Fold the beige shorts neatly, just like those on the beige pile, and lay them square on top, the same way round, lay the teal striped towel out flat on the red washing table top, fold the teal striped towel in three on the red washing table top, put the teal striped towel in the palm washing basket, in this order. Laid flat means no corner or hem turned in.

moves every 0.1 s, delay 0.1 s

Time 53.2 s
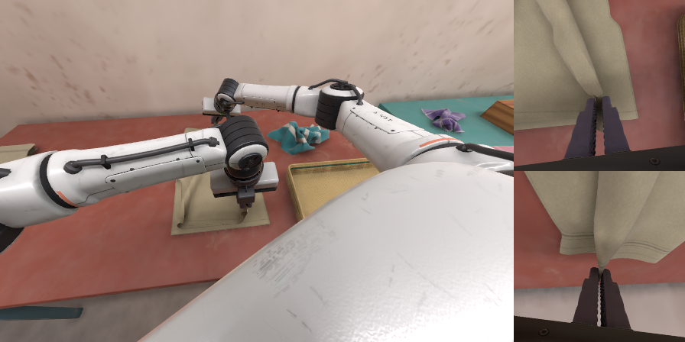C551 R455611411461573556408473471005e546552335 L494609308496598518599501514010e428539264 E465550

hold
hold
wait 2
R502501500500500501500 L503501500499500500500
R504502501 L505502500
R506503501500499502500 L508503500500500499500
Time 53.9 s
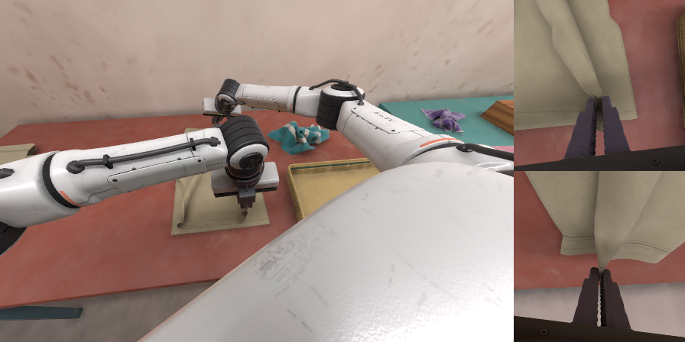C551 R456612411460573556408472471005e546552335 L494610308496598518599501514010e429539264 E465550

R507503501500499503500 L509504499
R508504501499499503500 L510505499500501499500
R508504501499499503500 L511505500
R508504502499499503500 L511505500500500498500
R507504502500498503500 L511505500500500498500e507501502
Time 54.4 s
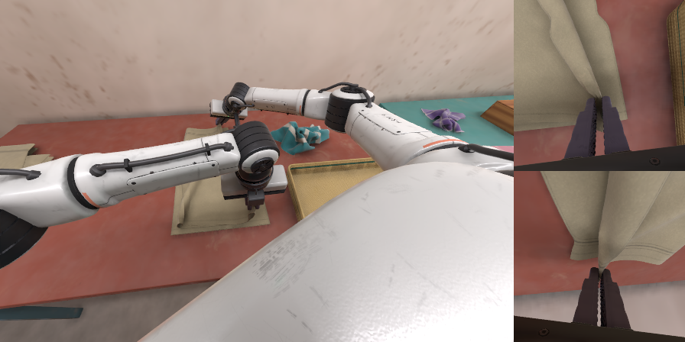C551 R460614411456571554411467469005e552553335 L500612308498598518599500513010e432541265 E465550

R508504502500499503500 L510504499
R508504501500499503500 L510504499499501499500
R506503501 L509504499499501498500
R504501501499499501500 L506502500
L503501500
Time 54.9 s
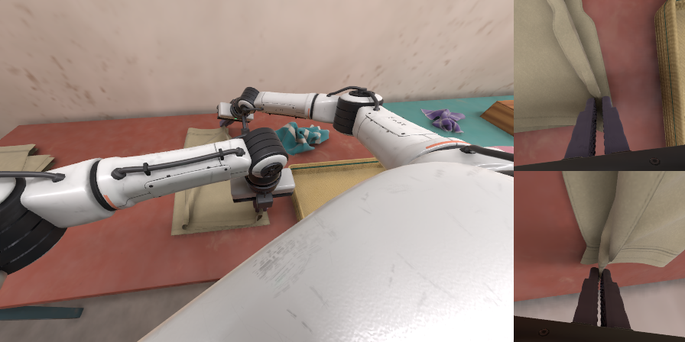C551 R464616412451570553413464467005e557555334 L505615308501599517599497512010e435543266 E465550

R501500501
hold
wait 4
R500501500 L501501499
R501502500500500501500 L502504499500500499500
R502503501 L503506500
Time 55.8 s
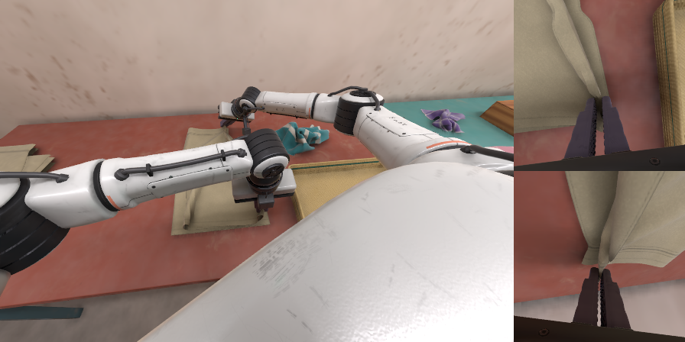C551 R464617412451570552413463467005e558555334 L505616308501599517599497512010e436543266 E465550

R503504501500499502500 L503507500500500498500
R503504501 L504508499
R503504501501499501500 L504508499501500498500
R502503500500499501500 L503506500
R502502500500499501500 L502505500500500499500
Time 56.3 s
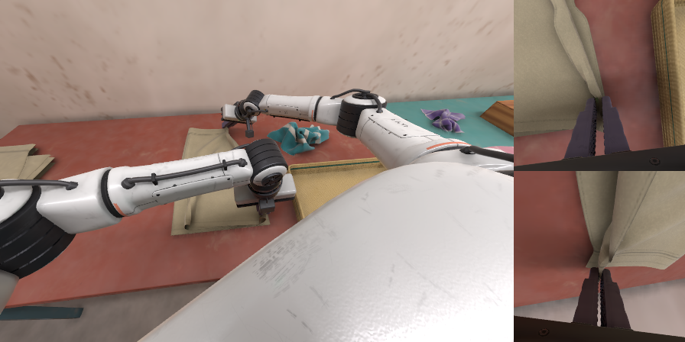C551 R466619412448568552414461466005e560556334 L507620308504598518599494512010e436546266 E465550

R501501501
L501501499
hold
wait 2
R500500500500500500525 L501500499500500500520
hold
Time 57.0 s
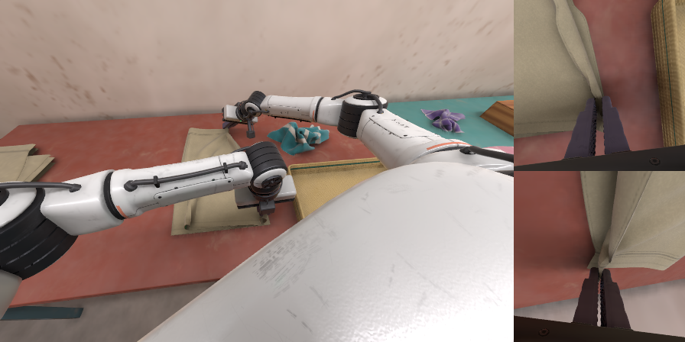C551 R466619412448568551415461465005e560557334 L507621308504598519599493512010e436547265 E465550

hold
L500500500499501499500
hold
hold
hold
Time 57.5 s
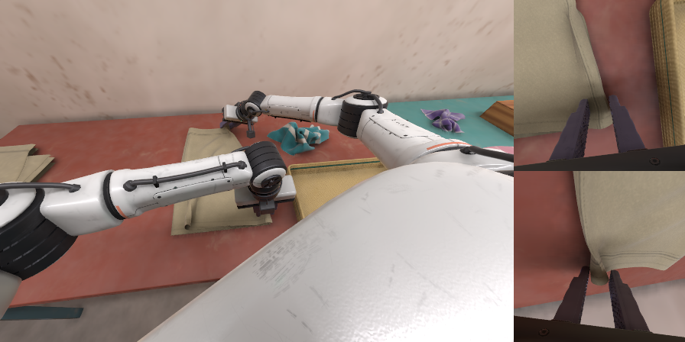C551 R466619412448568551415461465030e560557334 L508621308505598518599493512030e436547265 E465550

hold
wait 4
R507496498500500500520 L500494500500500500520
R515491495 L499486500
R520484493499501499500 L495476500500502501500
R521480492498503497500 L487471501500504502500
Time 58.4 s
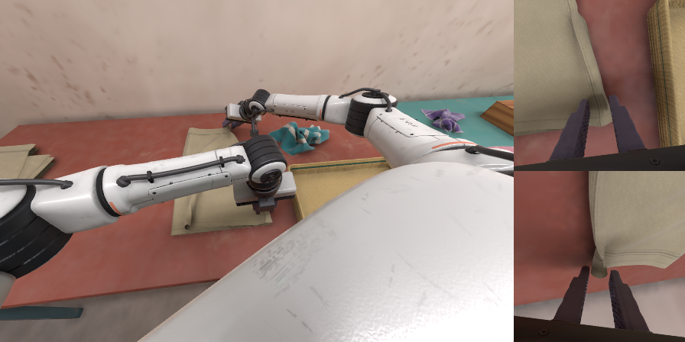C551 R471616411448568551415461466036e564556334 L507616308505598518599493511033e435546265 E465550

R517481494498503497500 L477473502500505502500
R513486496498503497500 L468477502500505502500e476483493
R510488497497503497500 L464480502500504502500
R509488497498502497500 L463482502500504502500
R509488497498502498500 L463484501499504502500
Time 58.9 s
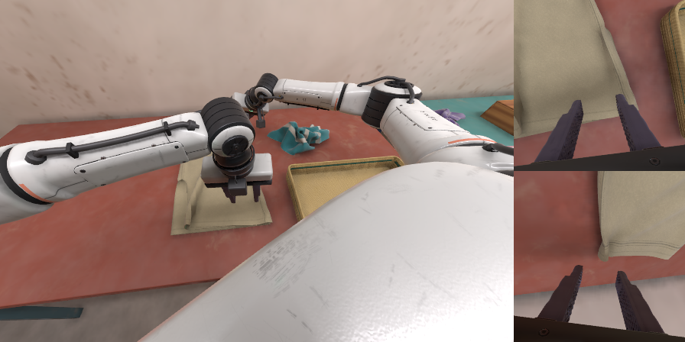C551 R479607408455573551411464472050e572550333 L491602309503598518600497502050e424537262 E465550

R508489497498502498500 L463485501499504501500
R507488496498502497500 L462485500500504502500
R507488496498502497500 L461487499500504502500
R507488495498503498500 L461489499499504502500
R507488494498503498500 L460491497499505502500
